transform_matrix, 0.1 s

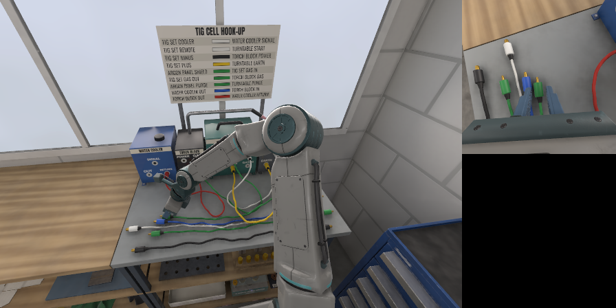R 500 287 42, 15 48 -86, 95 -30 0, 26. Base. Head -11 37. Camera 9 134 653, 79 -15 -60, -18 -98 0
matrix: 0.259 0.955 0.146 0.500 0.824 -0.297 0.482 0.287 0.504 -0.004 -0.864 0.042; gripper: 0.026
base: 0.000 0.000 0.000
head: -0.185 0.641

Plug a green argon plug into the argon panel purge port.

matrix: 0.244 0.960 0.137 0.498 0.829 -0.280 0.484 0.279 0.503 -0.004 -0.864 0.043; gripper: 0.015
